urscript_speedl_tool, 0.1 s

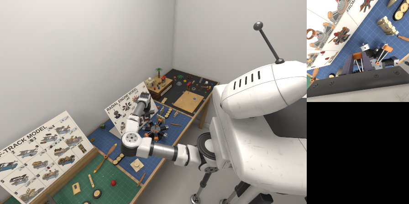R -79 835 780, -2 100 9, 96 -1 27, 25. Base. Camera 965, -2 65 76, 100 3 0

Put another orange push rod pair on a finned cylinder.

speedl(in_tool([0.011, 0.076, 0.040, 0.09, 0.04, -0.54]), a=5)
rq_move(210)
set_base([0.000, 0.000, 0.00])
